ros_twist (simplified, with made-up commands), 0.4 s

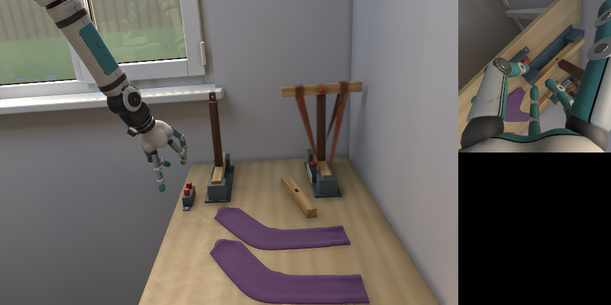R 596 292 142, 44 29 -85, 89 -29 37, 42, tips 0 -29 146, 112 -36 129, 17 23 147, -17 23 147, -111 -36 131. Base. Camera 550 -817 563, 18 92 -35, 97 -22 -8

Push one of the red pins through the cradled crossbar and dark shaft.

twist: {linear: {x: -0.007, y: -0.005, z: -0.003}, angular: {x: 0.10, y: 0.00, z: -0.11}}
gripper: {position: 0.042}
thumb: {thumb_x: 0.000, thumb_y: 0.000, thumb_z: 0.000}
index: {index_x: 0.000, index_y: 0.000, index_z: 0.000}
middle: {middle_x: 0.000, middle_y: 0.000, middle_z: 0.000}
ring: {ring_x: 0.000, ring_y: 0.000, ring_z: 0.000}
little: {little_x: 0.000, little_y: 0.000, little_z: 0.000}
cmd_vel: {linear: {x: 0.000, y: 0.000}, angular: {z: 0.000}}
